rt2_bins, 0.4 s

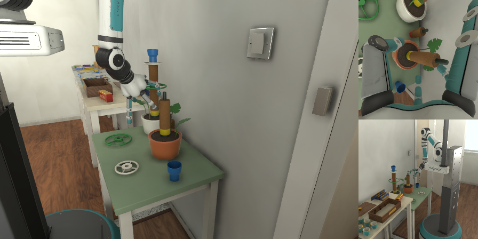R 457 38 273, 53 46 -71, 73 -67 11, 99, tips 0 -58 146, 112 -37 130, 34 47 146, -34 46 147, -112 -37 130. Camera 289 -809 510, 33 87 -36, 94 -35 1

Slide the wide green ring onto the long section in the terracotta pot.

0 96 165 98 93 146 167 94 128 128 128 128 128 128 128 128 128 128 128 128 128 128 128
